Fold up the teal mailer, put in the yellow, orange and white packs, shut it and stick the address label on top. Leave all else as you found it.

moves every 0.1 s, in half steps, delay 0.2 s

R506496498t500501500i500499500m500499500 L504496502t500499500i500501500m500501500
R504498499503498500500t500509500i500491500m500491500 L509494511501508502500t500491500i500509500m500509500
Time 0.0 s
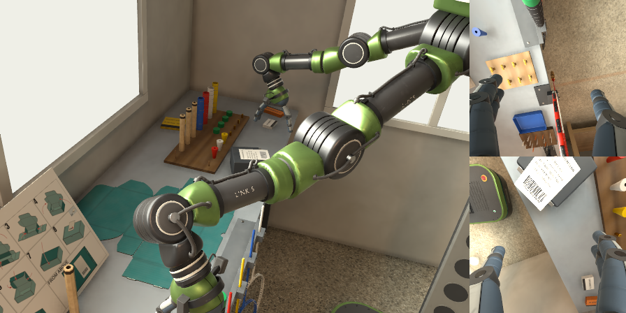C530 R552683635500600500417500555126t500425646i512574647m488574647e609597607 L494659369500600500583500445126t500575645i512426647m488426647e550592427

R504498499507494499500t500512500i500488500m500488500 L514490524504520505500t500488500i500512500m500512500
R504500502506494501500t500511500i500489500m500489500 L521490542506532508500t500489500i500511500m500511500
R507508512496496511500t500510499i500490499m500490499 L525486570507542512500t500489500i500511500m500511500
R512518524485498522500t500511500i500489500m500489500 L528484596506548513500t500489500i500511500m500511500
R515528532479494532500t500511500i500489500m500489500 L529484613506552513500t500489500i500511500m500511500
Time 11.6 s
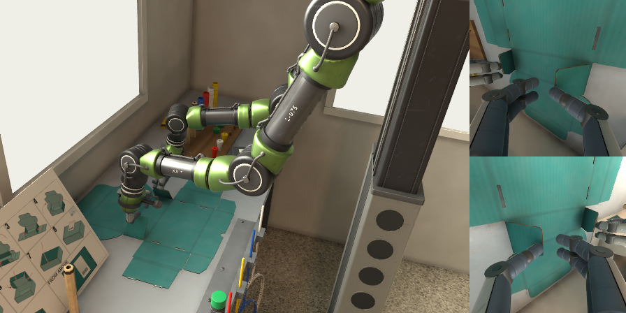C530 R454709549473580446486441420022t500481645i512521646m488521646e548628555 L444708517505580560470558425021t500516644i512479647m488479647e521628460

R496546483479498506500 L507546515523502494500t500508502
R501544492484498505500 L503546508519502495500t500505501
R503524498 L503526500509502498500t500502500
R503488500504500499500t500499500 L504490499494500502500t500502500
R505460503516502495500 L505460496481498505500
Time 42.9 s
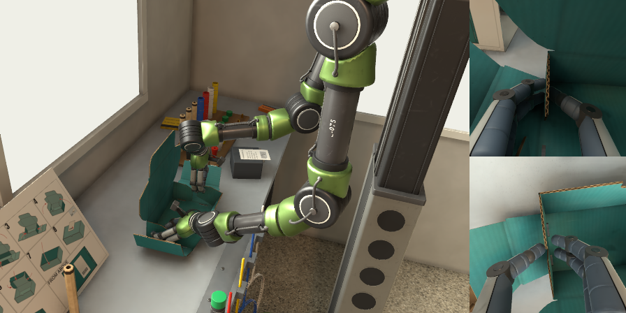C530 R488703553508600497473500404023t500481644i512520646m488522647e563632549 L459720504420557520525501597000t500505643i512491646m488491646e556633442

R509474531470572539500 L496512498
R513484538467580542500 L496512498501500504500
R515486544466584537500t500499500
R516488546465586533500
R515488547465588530500
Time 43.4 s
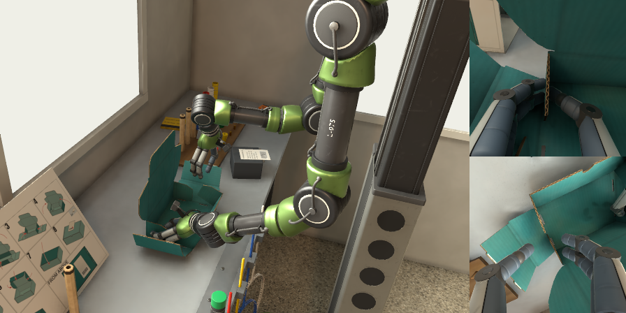C530 R489694558484597484443477421041t500471645i512529646m488529647e574633552 L459720504419555520524501597000t500505643i512491646m488491646e556633442

R513490548464588526500
R511492550465590520500
R509492549466590515500
R507494548466592509500
R506494546465592505500
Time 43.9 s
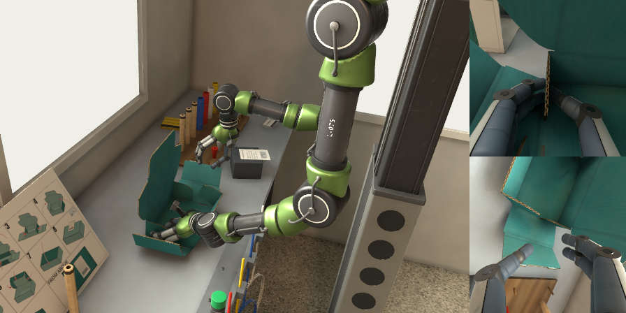C530 R492691569448584483417446486042t500470645i512529646m488529647e588633549 L459720504419555520524501597000t500505643i512491646m488491646e556633442

R503496546466592499500
R501496546466592496500
R498498545467592491500
R495500545467592488500
R492502545465590485500
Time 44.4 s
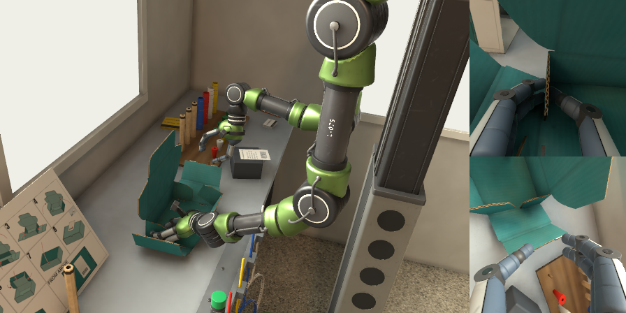C530 R493690580441581502433450555042t500470645i512529646m488529647e589633547 L459720504419555520524501597000t500505643i512491646m488491646e556633442

R491506543465590482500
R490508542464590480500
R488514540464590477500
R487518541461588480500
R487528538459582481500
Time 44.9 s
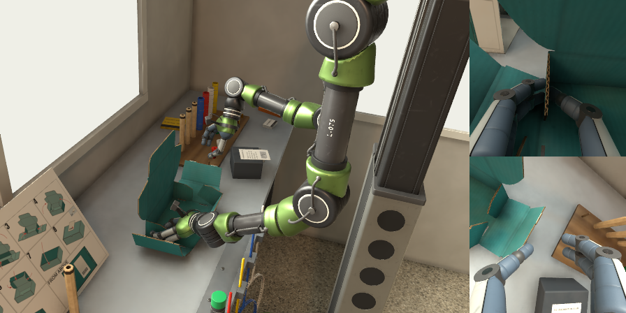C530 R492691589456589514475473593042t500470645i512529646m488529647e584633550 L459720504419555520524501597000t500505643i512491646m488491646e556633442

R493548533463554489500
R498564527469524497500
R502554519480506501500
R500530510
hold
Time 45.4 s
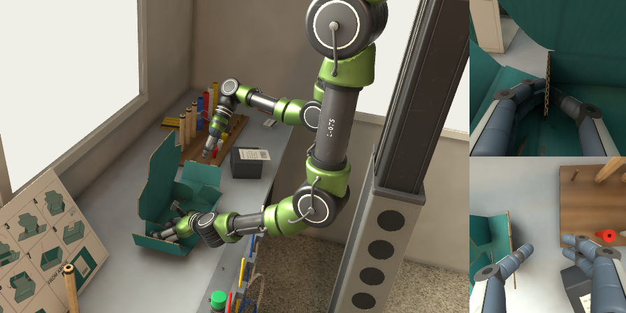C530 R490700597472596504523502597042t500470645i512529646m488529647e574633557 L459720504419555520524501597000t500505643i512491646m488491646e556633442

hold
hold
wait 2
R498502497
hold
R496502498
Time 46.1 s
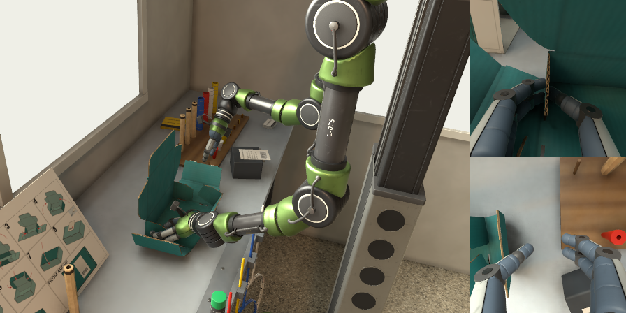C530 R490702598472596502523505597042t500470645i512529646m488529647e573633558 L459720504419555520524501597000t500505643i512491646m488491646e556633442

hold
hold
hold
L496508495503502508500
L495504497504502512500
L495504497504500512500
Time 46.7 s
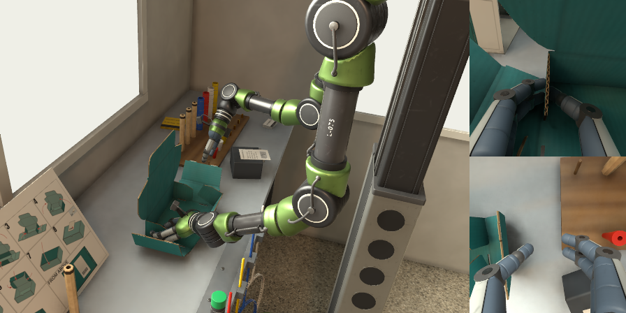C530 R490703597472596502523505597042t500470645i512529646m488529647e573633558 L459720504419555520524501597000t500505643i512491646m488491646e556633442

hold
hold
hold
hold
hold
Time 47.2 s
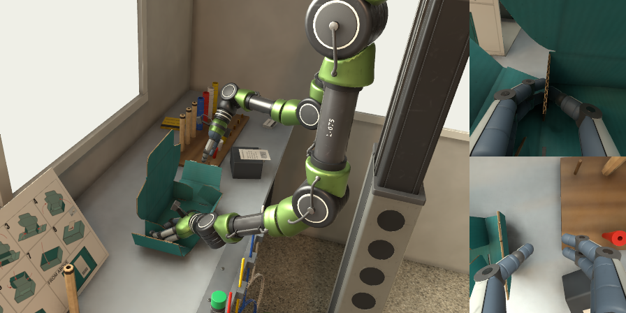C530 R490703597472596502523505597042t500470645i512529646m488529647e573633558 L458719504417553520525502597000t500505643i512491647m488491646e556633442

L496502498507500509500
L493500498508500514500
hold
hold
hold
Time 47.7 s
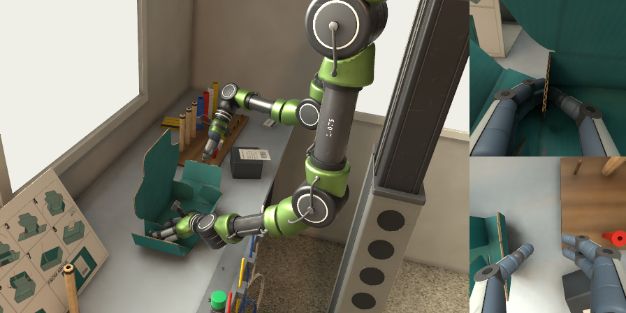C530 R490703597472596502523505597042t500470645i512529646m488529647e573633558 L458719504416550520525503597000t500505643i512491647m488491646e556633442

hold
R500496497t500501500m500499500 L499504498
R503478485504498505500t500505500i500496500m500495500
R507458467507496509500
R509448424511494517500t500505500i500495500m500495500
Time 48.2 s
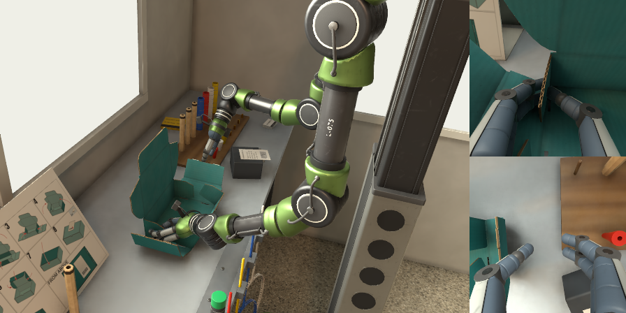C530 R490702597472596502523505597042t500470645i512529646m488529647e573633558 L458719504416550520525504597000t500505643i512491647m488491646e556633442

R509450383515494522500t500501500i500499500m500499500
R511472350514500527500t500506498i500496499m500496499
R514498338512506531500t500501500i500498500m500498500 L498504497
R517530341506512533500t500504499i500497499m500496499
R517552354503514533500t500507498i500494499m500494499
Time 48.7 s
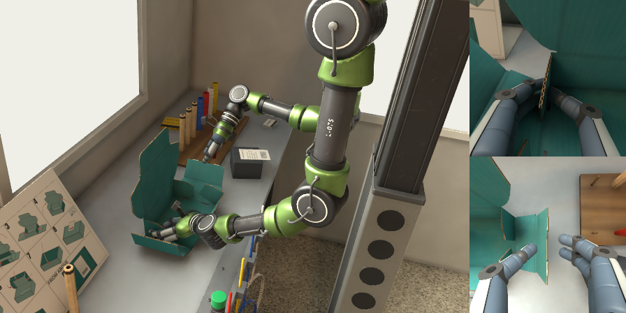C530 R491694577459591510520498598029t500477645i512524646m488523646e589633547 L458719504416550520525503597000t500505643i512491647m488491646e556633442

R514568402500512523500t500499501i500500501m500500501
R509572450i500501501m500502501
R502570486
R500560497
R500546500500500500500
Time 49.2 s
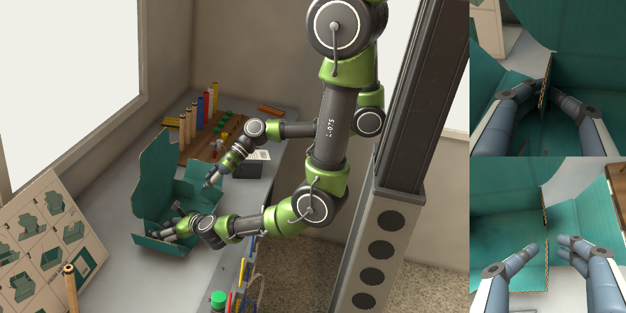C530 R494705554445582516528500596027t500478645i512521646m488521647e608629546 L458719504416550520525502597000t500505643i512492647m488491646e555633443

R500534500
hold
hold
hold
hold
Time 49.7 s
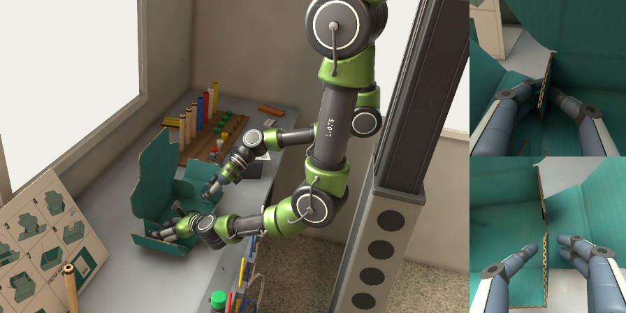C530 R494713553445582516528500596029t500477646i512522646m488522647e606630547 L458719504416550520525503597000t500505643i512491647m488491646e555633442

Rt500506500i500495500m500495500
hold
Rm500494500
Rt500506500i500495500m500494500
Rt500506500i500495500m500494500
Rt500506500i500495500m500494500
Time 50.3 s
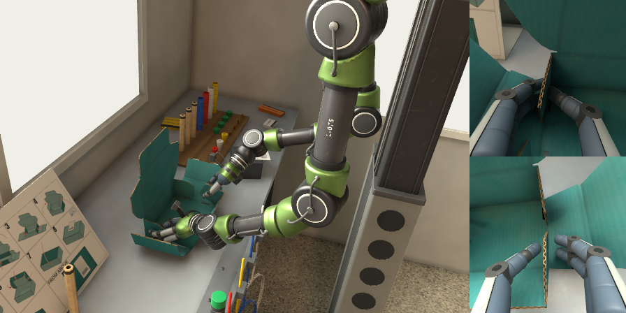C530 R494713554445582516528500596017t500483646i512517646m488517647e605630547 L458719504416550520525503597000t500505643i512491647m488491646e555633442

Rt500506500i500495500m500494500
Rt500506500i500495500m500494500
Rt500506500i500495500m500494500
Ri500495500m500494500
Rt500505497i500496498m500496498
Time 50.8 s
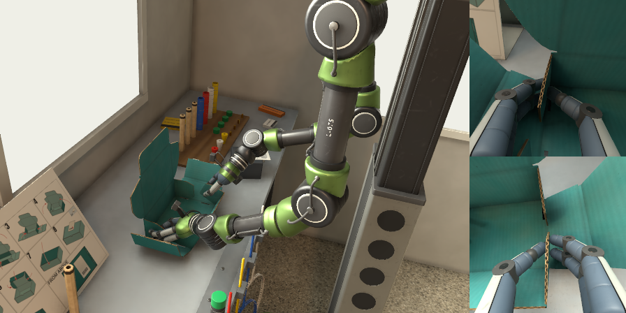C530 R494713554445582516528500596001t500491646i512511647m488509647e605630547 L458719504416550520525503597000t500505643i512491647m488491646e555633442

Rt500515492i500489495m500489494
Rt500523486i500483491m500482490
Rt500525484i500481490m500481489
Ri500481490m500481490 L499504498507500505500
Rt500524485 L499504498506500498500
